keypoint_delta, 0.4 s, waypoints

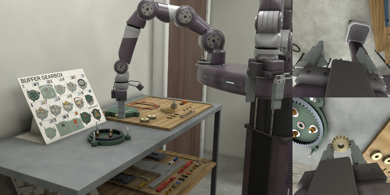R -109 399 1546, 0 100 1, -5 -1 100, 47. L 342 209 984, 0 100 0, -42 0 91, 94. Base. Camera 483, 0 20 98, 100 -1 0

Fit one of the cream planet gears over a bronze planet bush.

R413496378500500507499501487 L500500500500500500500500500 B500500500
